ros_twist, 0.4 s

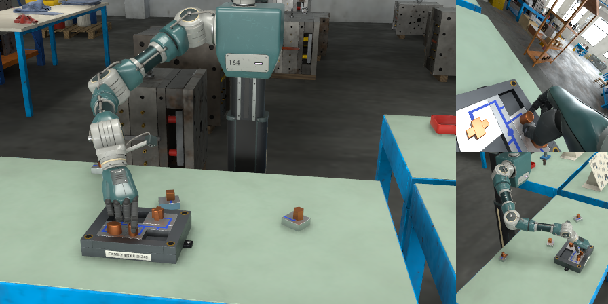R 676 -177 73, 0 5 -100, 86 51 3, 14, tips 15 27 124, 15 67 126, 6 45 63, -10 42 56, -22 41 51. Base. Camera 1720 231 698, -92 -15 -37, -17 99 1

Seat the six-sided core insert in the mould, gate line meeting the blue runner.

twist: {linear: {x: -0.001, y: 0.005, z: 0.029}, angular: {x: 0.00, y: 0.00, z: 0.00}}
gripper: {position: 0.029}
thumb: {thumb_x: 0.000, thumb_y: -0.017, thumb_z: 0.000}
index: {index_x: 0.000, index_y: 0.018, index_z: -0.001}
middle: {middle_x: 0.000, middle_y: 0.000, middle_z: 0.019}
ring: {ring_x: 0.001, ring_y: -0.004, ring_z: 0.018}
little: {little_x: 0.001, little_y: -0.003, little_z: 0.014}
cmd_vel: {linear: {x: 0.000, y: 0.000}, angular: {z: 0.000}}
